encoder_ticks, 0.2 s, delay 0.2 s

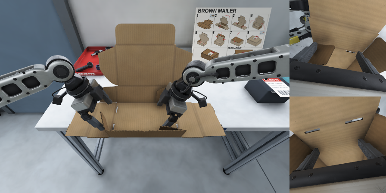R joints 99 34 -119 105 -77 46 -28, 420 -64 818, 0 36 -93, -100 0 0, 109. L joints 63 52 -69 110 88 -77 142, 412 148 838, -1 -38 -93, 100 -1 0, 110. Torso joints 346. Base. Head 0 45. Camera 121 0 1221, 70 0 -71, 0 -100 0
3179,2437,695,3240,1168,2572,1728,109,2761,2642,1263,3296,3046,1175,3668,110,346,0,0,2048,2049,2563

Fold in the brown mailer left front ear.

3175,2436,693,3238,1165,2569,1728,110,2769,2530,1237,3277,2984,1178,3761,110,346,0,0,2048,2049,2562
